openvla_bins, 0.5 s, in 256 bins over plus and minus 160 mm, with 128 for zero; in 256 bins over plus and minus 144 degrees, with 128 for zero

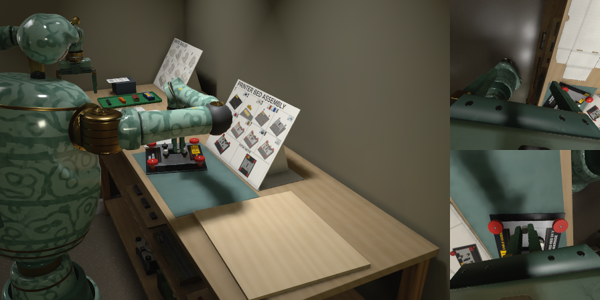R -165 -7 1544, -1 91 41, -93 14 -35, 13. L -557 -223 1662, -1 91 41, 94 -13 32, 110. Base. Camera 720, 1 -91 -41

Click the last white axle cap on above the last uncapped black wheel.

88 96 201 128 128 128 0 128 128 128 128 128 128 255 128 128 128
